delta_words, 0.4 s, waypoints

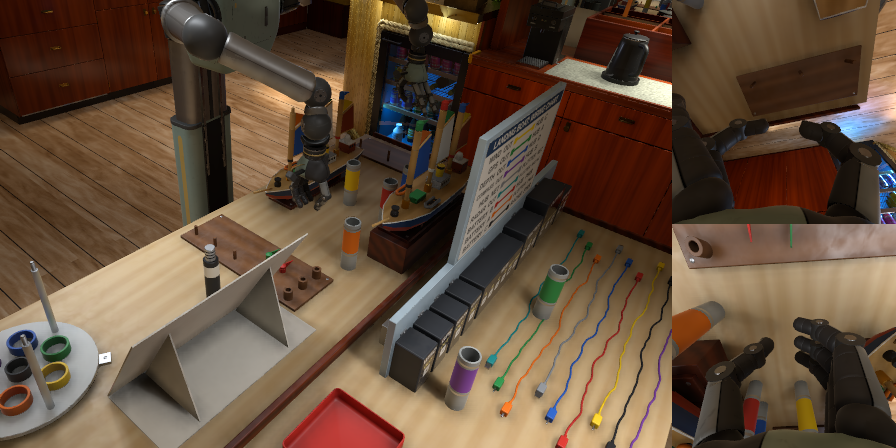R -11 767 1194, -1 100 2, -80 -1 60, 23, tips 0 -21 145, 23 19 146, 0 19 146, -23 20 147. L 303 656 1688, 0 100 0, -56 0 83, 32, tips 0 26 129, 23 -103 129, 0 -24 131, -23 -103 129. Base. Camera 1726, 4 57 82, 100 -7 0

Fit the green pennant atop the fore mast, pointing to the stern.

R left 89 down 78 near 87 tipnear 1 cw 1 close 1t500500500i500499500m500500500r500500500 L left 1 near 1 open 1t500500500m500500500r500500500 B500500500
